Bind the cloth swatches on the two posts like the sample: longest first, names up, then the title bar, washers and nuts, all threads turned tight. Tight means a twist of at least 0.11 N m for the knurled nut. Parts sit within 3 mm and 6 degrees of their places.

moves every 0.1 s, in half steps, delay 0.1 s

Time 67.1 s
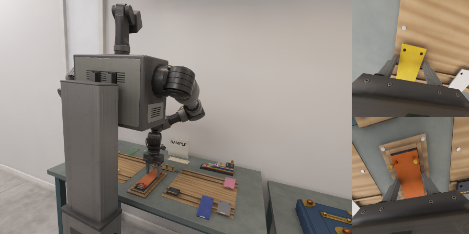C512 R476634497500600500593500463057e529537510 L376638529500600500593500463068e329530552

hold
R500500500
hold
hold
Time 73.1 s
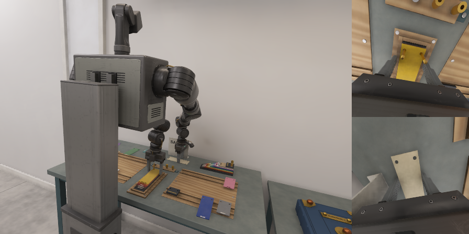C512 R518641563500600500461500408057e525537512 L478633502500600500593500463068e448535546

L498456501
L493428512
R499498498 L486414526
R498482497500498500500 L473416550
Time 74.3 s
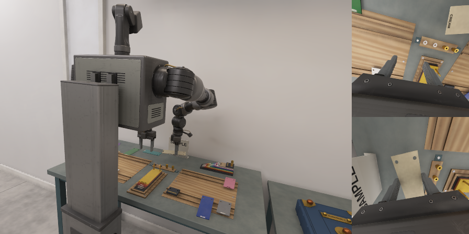C512 R507619545500600501503501400057e547520510 L457611538500600500593500463068e414513573

R436498403498432501500e497496502 L442500603500502500500
R435500401498430501500e484498508 L443500601
R437502400500432500500 L442502600
R438500402500432500500 L444506599
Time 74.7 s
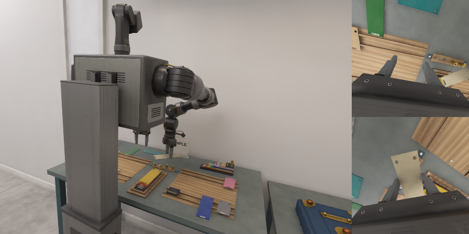C512 R494618525500600501549501413057e544519511 L445611558500600500592500462068e395509578

R436500403498434501500 L443516597
R440500408497436499500 L446536592
R444500414499440498500 L451556584e472524497
R456500431500450500500 L456570578
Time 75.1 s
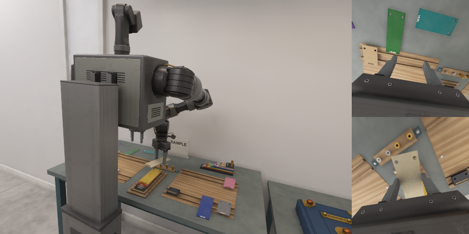C512 R482618506500600500582500443057e534523514 L434616577500600499592499462068e384511578

R468502449500464500500 L462574572
R484508472498482501500 L468568556
R491514487500492500500 L478552539
L490528521
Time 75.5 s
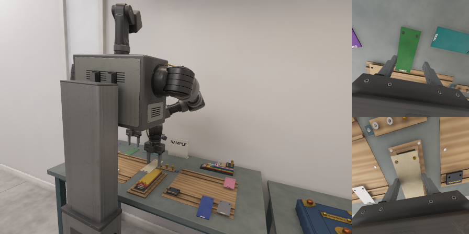C512 R476619497500600500593500462057e529526515 L426630590500600499592499462068e384519576

R501504497
R502500499500500500500 L500500500
hold
hold
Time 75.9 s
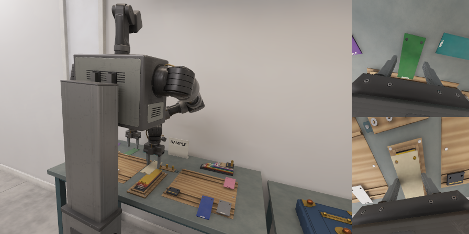C512 R476620496500600500593500463057e529526515 L425632592500600500592500462068e384520576

R501504502
R501506502500498500500 L500502500
R500510500 L499510498
R499514498e498504501 L501522497501498502500
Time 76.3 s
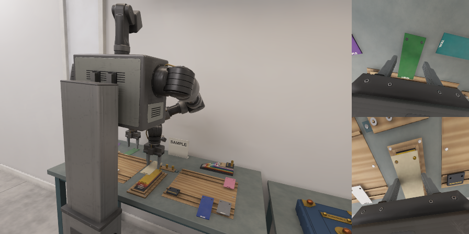C512 R476621497500600500593500464057e529527515 L425633592500600500592500462068e384520576

R499520498 L501532497
R500526500 L502534499
R500536500 L500526500
R500542500 L500518500
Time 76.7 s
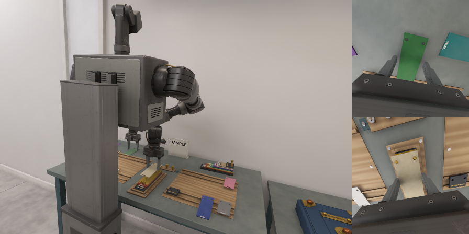C512 R476626497500600500593500464057e528531514 L425639592500600500593500463068e386525575

R500536500
R500524500
R499512498
hold
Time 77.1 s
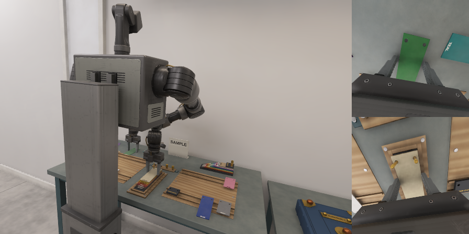C512 R476632497500600500593500464057e529534512 L425640592500600500593500463068e387526574

hold
R502500499500500500511 L500500500499500498479
hold
L500500500500500500500
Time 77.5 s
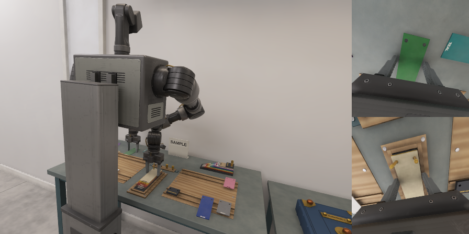C512 R476632497500600500593500464067e529535512 L425640592500600500593500463063e386526574

R500500500
hold
hold
R511486498 L503480493
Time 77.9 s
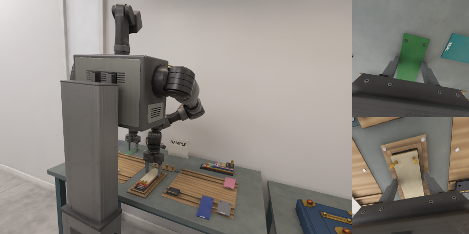C512 R476633497500600500593500464068e529535512 L425640592500600500593500463057e387526574

R526472492 L505456487
R554476483 L514426474
R576490473 L524410457e490440514
R600498466500498500500 L535414435e501442512
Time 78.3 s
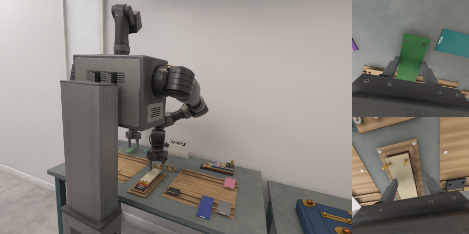C512 R485629494500600500593500464068e538532510 L428628587500600500593500463057e383517577

R612500458e623506428 L546432415
R614502451 L551460400
R612502444e629510391 L556482397
R607500437500498500500e622506376 L554496391
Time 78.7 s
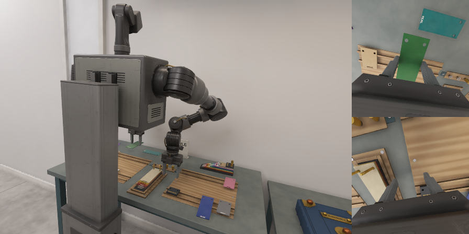C512 R508629485500600500594500465068e563532493 L438618569500600500593500463057e389513577

R603500430 L555500392
R597500422 L555500392
R590500415e587490347 L555500392
R582500408500498500500e575492326 L555500392
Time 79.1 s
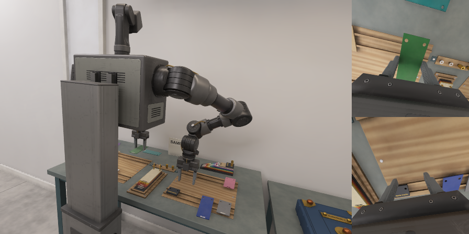C512 R528629470500600500594500466068e584531465 L449618547500600500593500463057e405518575

R576500405e560482324 L555498392
R570500404 L554500391
R563500411 L555500392
R548500431 L553500394e603520442
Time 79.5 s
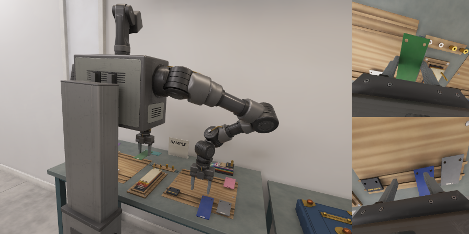C512 R542629451500600500594500466068e594526432 L461618526500600500593500463057e425523567

R532500454 L555500395e600516437
R514500478 L552500399e594516432
R504500492 L550500403e584518428
L540500420e564512442
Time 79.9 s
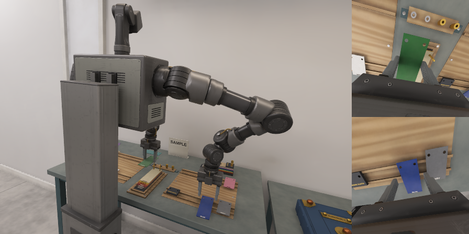C512 R547629445500600500594500466068e595523421 L472618505500600500593500463057e444526553

L528500442
L515508468
L507512486
L502510496
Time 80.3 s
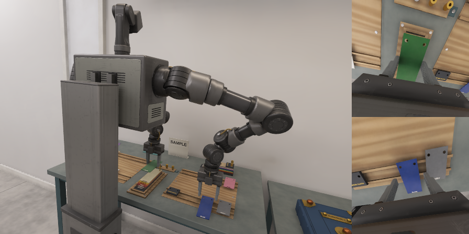C512 R547629445500600500594500466068e595523421 L476620497500600500593500463057e451528547

hold
L500502500
hold
hold
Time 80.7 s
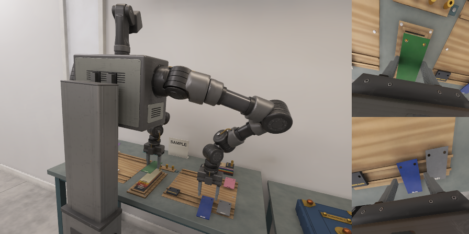C512 R547629445500600500594500467068e595523421 L476620497500600500593500463057e451529546

L497504499
L497508499
L497514499
L500520500
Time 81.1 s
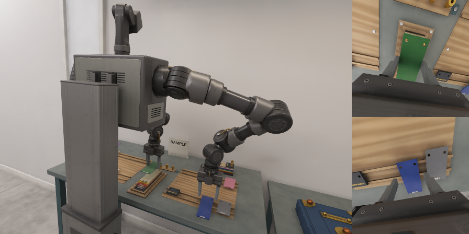C512 R547629445500600500594500467068e595523421 L476622497500600500593500463057e450530546

L500534500
L500546500
L500542500
L498530501500500500511
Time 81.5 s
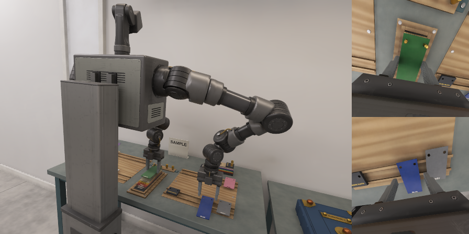C512 R547629445500600500594500467068e595523421 L476630497499600500593501463057e449535544

L500514500
hold
hold
hold
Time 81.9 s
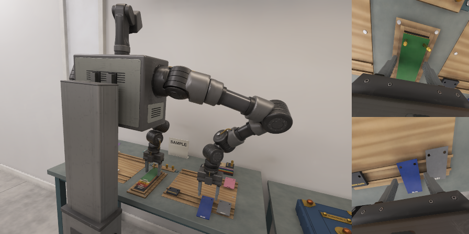C512 R547629445500600500594500467068e595523421 L476632497500600500593500463068e449537544

hold
L499482506499502498500
L497460514500506500500
L497436531500514500500
L495422547500522500500
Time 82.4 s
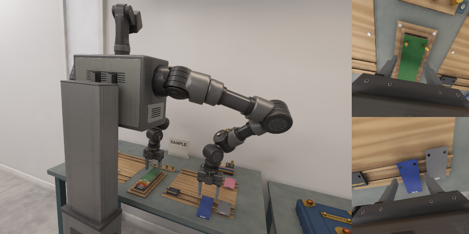C512 R547629445500600500594500467068e595523421 L476625500500600500591500459068e448531548

L492432573500534500500
L489454594500544500500
L489478609500550500500e444448560
L487492613500552500500e442454554
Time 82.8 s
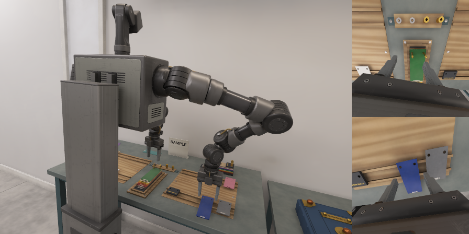C512 R547629445500600500594500467068e595523421 L474614517500600500576500435068e440519559

L487500613500552500500
L487500613500554500500
L489500612500554500500
L489500612500554500500
